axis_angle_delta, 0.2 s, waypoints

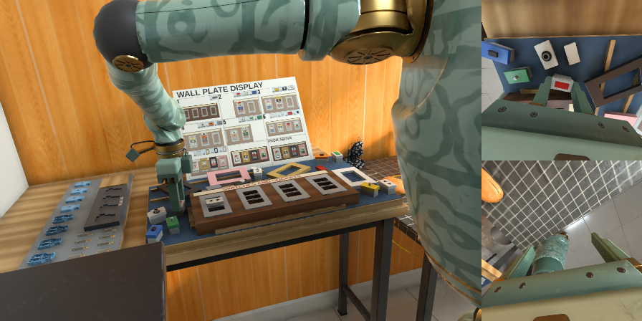R 465 -242 113, 0 0 -100, 0 -100 0, 110. L 257 615 50, 0 1 -100, 99 10 0, 38. Base. Camera -437 348 408, 93 14 -34, 12 -99 -8

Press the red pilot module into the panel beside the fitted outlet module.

right position: 0.0 -0.1 -0.1
left position: 0.1 -1.2 4.2; rotation: -0.06 0.01 -1.00 10.7; gripper: 2.7
base: 0.0 0.0 0.0
